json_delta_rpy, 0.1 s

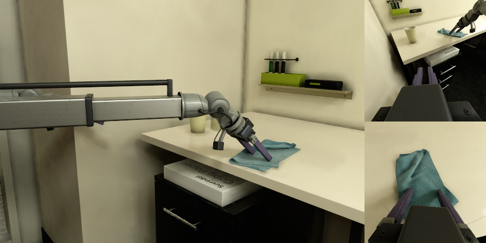R 934 -588 756, 69 -15 -71, -21 -98 0, 64. L 629 -124 829, 82 -41 -41, -45 -89 0, 13. Camera 149 -1140 1068, 63 74 -22, 76 -65 0

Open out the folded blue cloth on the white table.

{"right": {"position": {"x": 2.7, "y": -1.0, "z": -0.8}, "rotation": {"roll": -0.2, "pitch": 0.0, "yaw": -2.6}}}
